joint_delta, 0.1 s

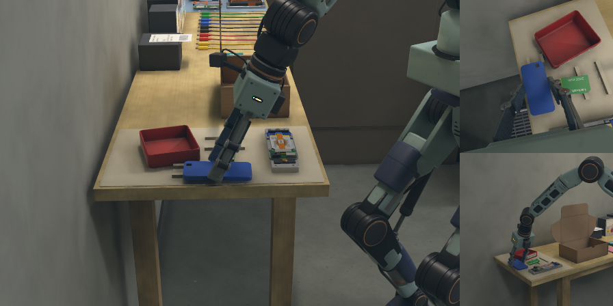R joints -18 47 -14 85 -14 29 -129, 696 27 29, 38 -22 -90, -50 -87 0, 58. Torso joints 290. Camera 1170 873 524, -45 -77 -44, -86 51 -1

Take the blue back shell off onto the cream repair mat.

R511502511494506509490512
